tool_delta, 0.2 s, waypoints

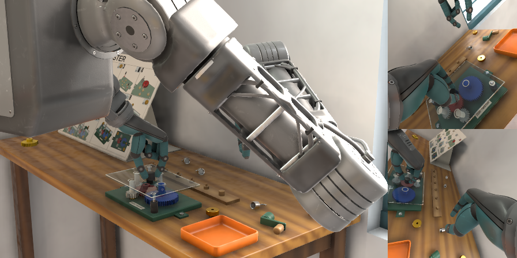R 102 335 1154, 0 100 0, -10 0 100, 11, tips 15 28 124, 15 66 125, 6 43 74, -10 40 66. L -96 408 1225, 2 100 1, -93 2 -38, 6, tips 16 -31 124, 16 -59 125, 6 -45 63, -10 -43 56. Base. Camera 1278, 0 24 97, 100 1 0

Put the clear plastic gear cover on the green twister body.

R500500500t499500501i500500500m500500500r500500500 L500500500499500499494t501489497i501510497m500500500r500500500 B500500500
